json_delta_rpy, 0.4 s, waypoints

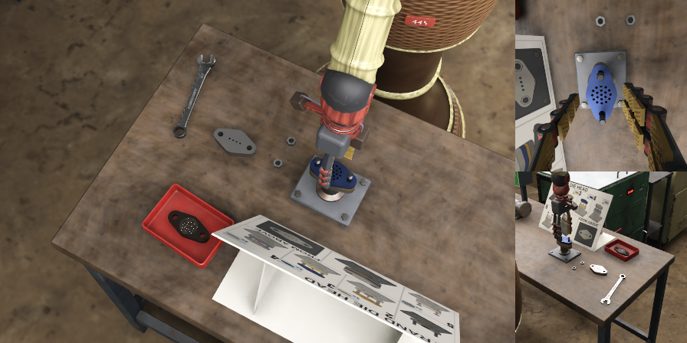R 550 -139 126, 0 0 -100, -94 34 0, 64. Camera 1139 -167 1356, -41 -8 -91, -15 99 -2

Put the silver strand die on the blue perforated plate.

{"arm": {"position": {"x": -20.7, "y": -57.3, "z": 35.7}, "rotation": {"roll": -4.9, "pitch": -9.7, "yaw": 0.4}}}
